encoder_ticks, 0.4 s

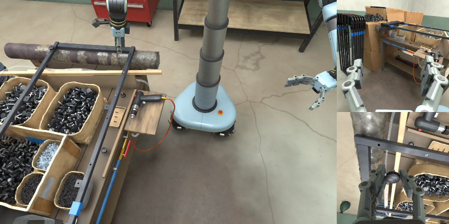R joints -18 41 121 27 -100 -88, 272 -428 265, -1 -22 -98, 96 27 -7, 28. L joints -3 33 62 -47 70 -114, 428 340 269, 59 -80 -7, -80 -60 4, 104. Torso joints 657. Camera 990 3 938, -51 -16 -84, -21 98 -6
1842,2518,3422,2359,909,1046,28,2014,2423,2752,1509,2849,746,104,657

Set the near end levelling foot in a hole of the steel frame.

1718,2508,3506,2334,959,1016,18,2014,2423,2753,1507,2848,748,104,657
